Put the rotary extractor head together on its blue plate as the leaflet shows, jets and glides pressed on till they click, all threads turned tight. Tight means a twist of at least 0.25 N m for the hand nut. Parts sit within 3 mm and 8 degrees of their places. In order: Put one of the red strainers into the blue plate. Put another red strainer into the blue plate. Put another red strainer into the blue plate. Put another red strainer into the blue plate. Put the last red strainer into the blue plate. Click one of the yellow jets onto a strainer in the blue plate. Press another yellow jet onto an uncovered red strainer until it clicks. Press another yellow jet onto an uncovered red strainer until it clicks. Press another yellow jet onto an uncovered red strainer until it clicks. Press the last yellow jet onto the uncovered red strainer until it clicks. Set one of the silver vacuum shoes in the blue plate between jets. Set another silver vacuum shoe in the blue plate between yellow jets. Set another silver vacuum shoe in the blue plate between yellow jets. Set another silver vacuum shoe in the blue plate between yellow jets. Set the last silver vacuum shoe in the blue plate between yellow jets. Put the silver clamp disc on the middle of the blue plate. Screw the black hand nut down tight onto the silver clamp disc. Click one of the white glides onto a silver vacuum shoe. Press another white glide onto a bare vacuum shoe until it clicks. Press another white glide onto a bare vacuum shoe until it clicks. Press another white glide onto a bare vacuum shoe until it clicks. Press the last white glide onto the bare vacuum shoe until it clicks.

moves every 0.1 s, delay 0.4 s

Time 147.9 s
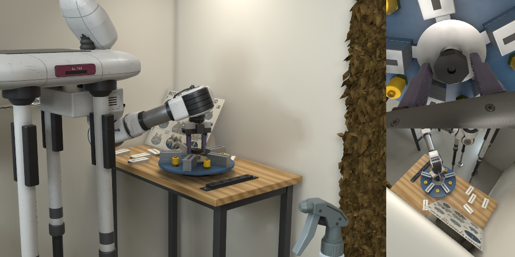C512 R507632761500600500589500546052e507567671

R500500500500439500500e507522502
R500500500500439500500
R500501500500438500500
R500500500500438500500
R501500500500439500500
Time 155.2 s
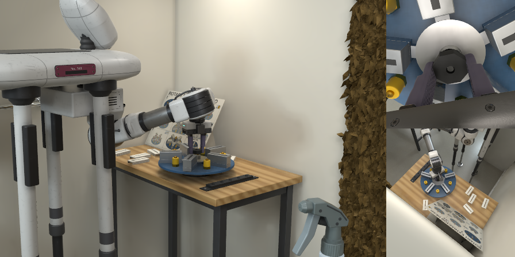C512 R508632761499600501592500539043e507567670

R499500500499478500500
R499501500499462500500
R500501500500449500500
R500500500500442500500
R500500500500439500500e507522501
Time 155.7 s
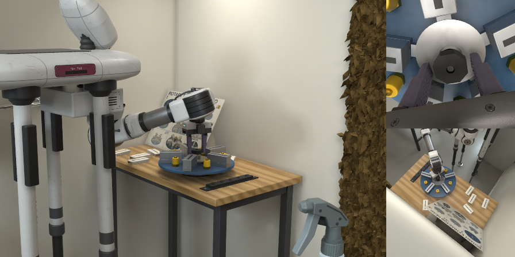C512 R508632761499600500586500551052e508568670

R500500501500438500500
R500500500500438500500
R500500500500439500500
R500500500500439500500
R500500500500438500500
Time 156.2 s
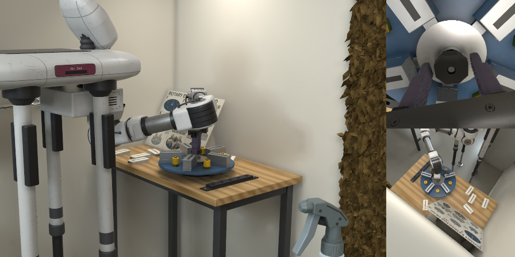C512 R507632761499600500501500600052e511578671

R500500500500438500500
R500500500500439500500
R500500500500439500500e500500500
R500500500500438500500
R500500500500438500500
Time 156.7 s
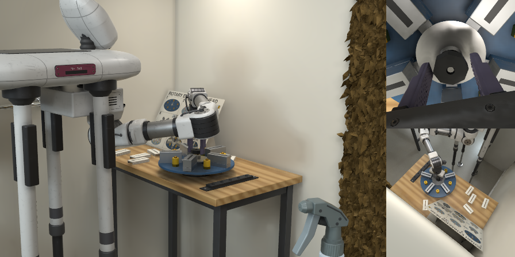C512 R507632761500600500411500545052e513586671

R500501500500439500500e499497498
R501500501500439500500
R500499500500438500500
R500500500500438500500e500502499
R500500500500439500500e499494499
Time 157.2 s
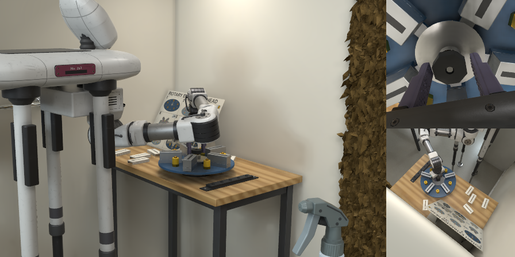C512 R507632761500600500420500440052e513587671

R500499500500439500500
R499500500500438500500e501506500
R500501500500438500500e499496499
R500500500500442500500
R500499500500449500500
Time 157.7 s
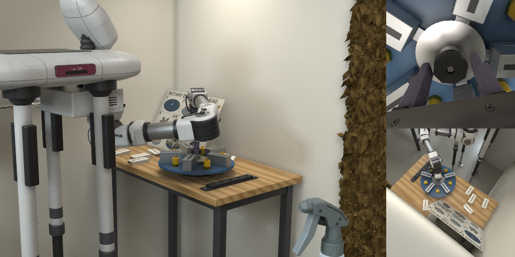C512 R507632761500600501518501402052e513587671

R500501500500461500500
R501500500500480500500
R500500500500494500500
hold
hold
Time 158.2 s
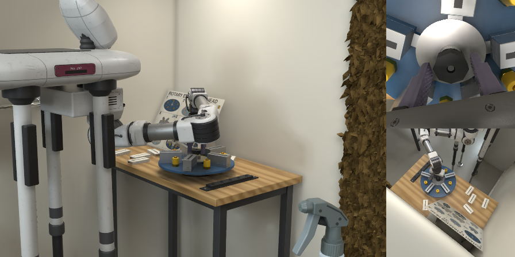C512 R507632761499600501591501458052e513589672

R500500500500500500460
R500500500500500500460
R500500500500500500460
hold
R500500500500500500490
R500500500500500500490
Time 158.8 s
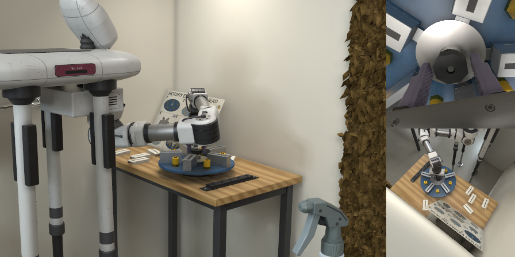C512 R507632761499600501593501463051e514590672

R500500500500506500490
R500500500500522500500
R500500500500538500500e497486498
R500500500500551500500
R500500500500558500500
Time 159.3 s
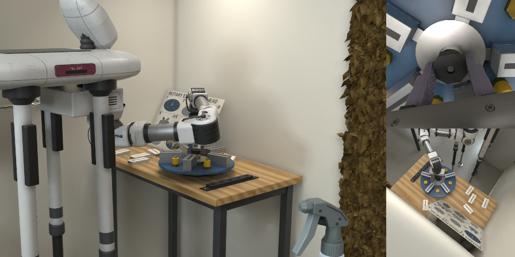C512 R507632761499600501592501460040e514589672

R500500500500561500500
R500500500500562500500
R500500500500562500500
R500501500500562500500
R500501500500562501500
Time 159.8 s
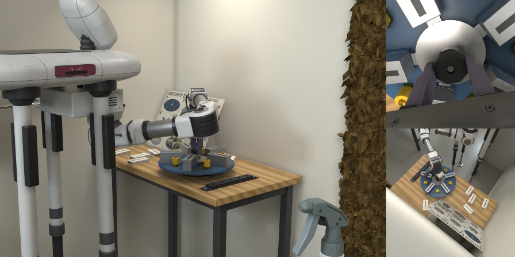C512 R508632761500600501526501404040e512582671

R499501500500562501500
R499501500500561500500
R499501500500561500500e499496500
R499501499500562501500
R500501500500562500500e503507500
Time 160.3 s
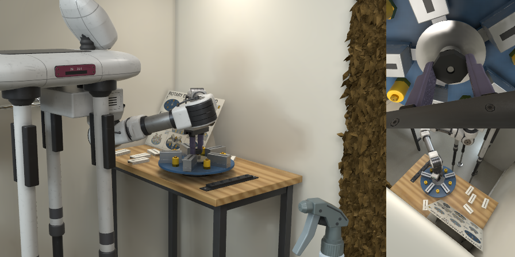C512 R508632761500600500425500434040e509572670

R499501500500561500500
R499501500500561500500e500499500
R499501500500562500500e500500500
R499501499500562500500e499499499
R499501499500561500500e501504499
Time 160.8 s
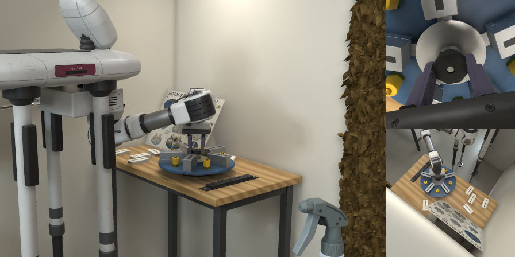C512 R508632761500600500408500538040e509570671

R499501500500561500500e500500499
R499501500500562500500e502505499
R499501500500562500500e500500499
R499501500500561500500e498495499
R499501500500558500500e500501499
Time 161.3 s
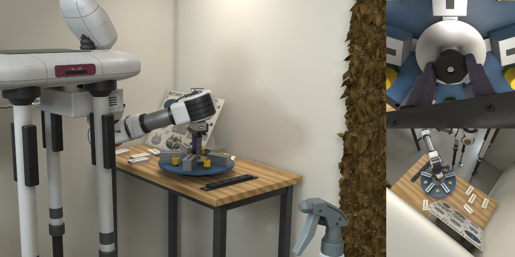C512 R508632761500600500493500600040e509570671

R499501500500551500500
R499501500500539500500e499497500
R499501500500521500500
hold
hold
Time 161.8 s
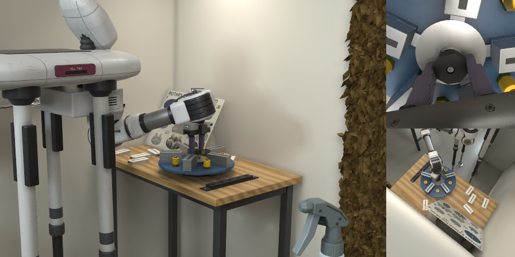C512 R508632761499600500583501555040e508569671

R500500500500500500500
hold
hold
hold
R500500500500500500512
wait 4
R500500500500489500500
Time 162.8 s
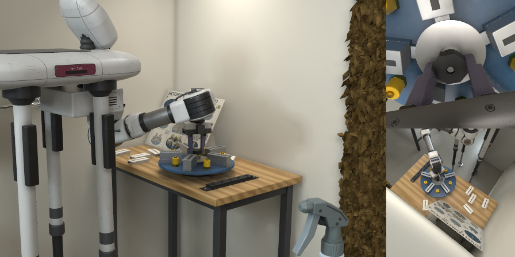C512 R508632761499600500592501538040e508568671

R499500500500472500500
R499500500500456500500
R500500500500446500500
R500500500500441500500
R500500500500439500500e506520501
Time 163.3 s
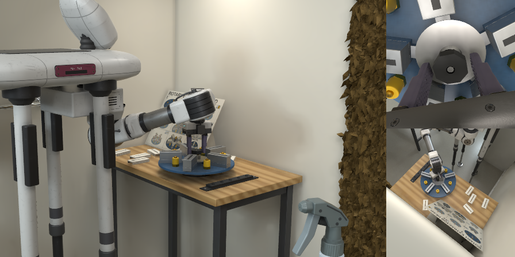C512 R508632761499600500588501548052e509570670

R500500500500438500500
R501501500500438500500
R501500500500439500500
R500500500500439500500
R500500500501439500500
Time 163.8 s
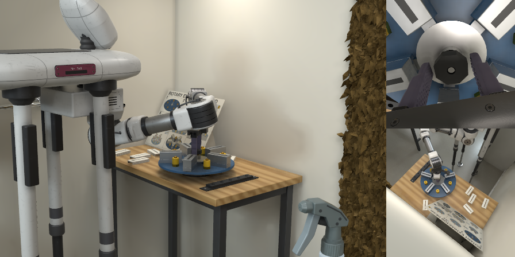C512 R507632761499600500506500600052e511579671

R500500500501438500500
R500500500500438500500e500501499
R500500500500438499500
R500500500500439499500
R500500500500439500500e501506501
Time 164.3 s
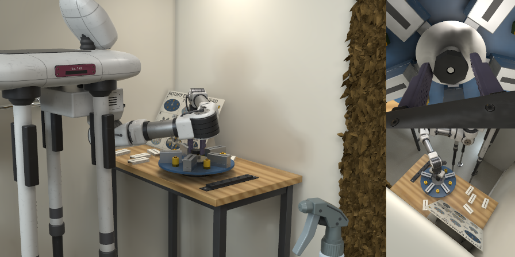C512 R508632761499600500413499550052e513587671

R500500501500439500500e499493500
R500500500500438500500
R500500500500438500500
R500501500500438500500e500501501
R500500500500439500500e499494501
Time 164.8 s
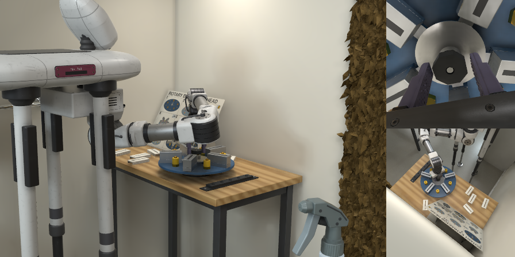C512 R508633761500600500417500444052e513587671

R500499500500439500500
R500500500500439500500e501504502
R500501500500438500500e499495500
R500500500500443499500
R500500500500451499500
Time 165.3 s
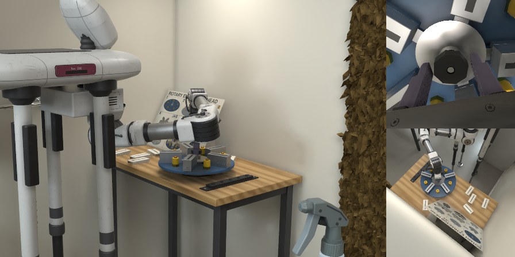C512 R507632761499600501513501401052e513588671

R500500500500467500500
R500500500500485500500
hold
hold
R500500500500501500460
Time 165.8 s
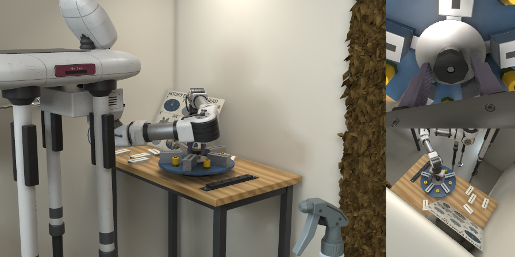C512 R507633761500600501590501457052e513589672

R500500500500500500460
R500500500500500500460
R500500500500500500460
R500500500500500500490
R500500500500511500490
R500500500500527500490
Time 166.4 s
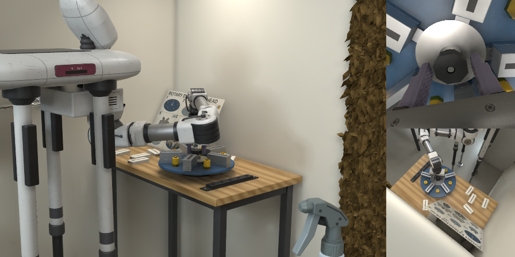C512 R507632761500600501593501463041e513589672

R500500500500543501500
R500500500500554501500
R500500500500559501500
R500500500500561501500
R500501500500562501500
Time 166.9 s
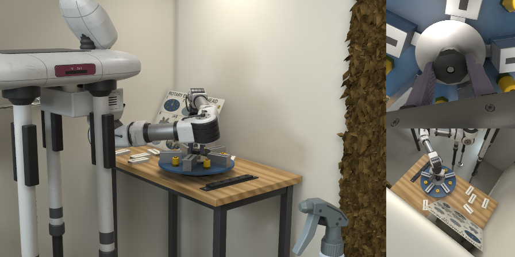C512 R507632761500600501581501441040e513587671

R500501500500562501500
R500501500500562501500e494479498
R500501500500562500500
R500501500500562500500
R500501499500561500500e495486499
